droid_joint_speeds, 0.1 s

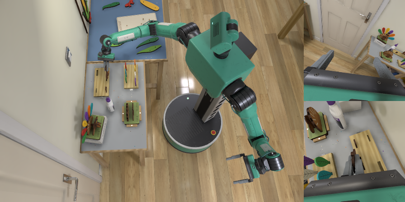R joints 4 50 8 92 -100 80 -54, 551 -502 154, 38 47 -80, 78 -63 0, 6. L joints -15 30 76 132 -84 98 -13, 318 520 403, 82 -35 -45, -29 -94 19, 110. Torso joints 790. Base. Camera 776 442 1734, -22 -33 -92, -85 53 1

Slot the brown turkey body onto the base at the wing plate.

[0.06, 0.07, -0.25, 0.69, -0.63, 0.09, 1.35, 1.00, 0.00, 0.01, 0.00, 0.00, 0.00, 0.00, 0.01, 0.00, -0.002, 0.000, 0.000, 0.00]
